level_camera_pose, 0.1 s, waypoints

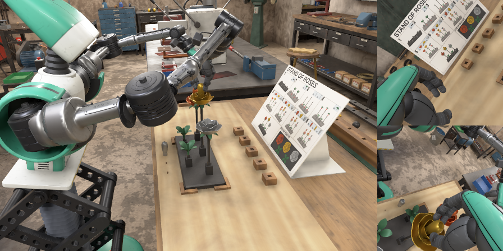R 28 306 914, 0 100 0, -65 0 76, 21, tips 15 29 124, 24 64 125, 7 65 125, -10 40 66, -22 39 60. L 42 383 1229, 0 100 0, -96 0 29, 30, tips 15 -24 124, 23 -69 125, 6 -69 125, -10 -40 66, -21 -39 60. Base. Camera 598, -2 44 90, 100 4 0
R507576479500600500435500576021t500500500i500500500m500500500r500500500l500500500 L511596557500600500404500529030t500500500i500500500m500500500r500500500l500500500 B500500500

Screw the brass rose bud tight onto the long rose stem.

R507576478500600500439500579015t500503500i500497500m499498500r500500499 L510596557500600500405500531030i500501499
